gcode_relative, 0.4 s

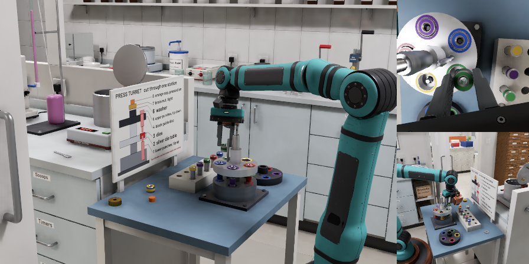R 491 -29 979, -12 22 -97, 87 49 0, 29. Camera -548 1196 1442, 67 -70 -26, -72 -69 1

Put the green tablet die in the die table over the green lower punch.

G91 G1 X-2.2 Y-1.0 Z-20.9 A0.1 B-0.2 C0.2 S0.2
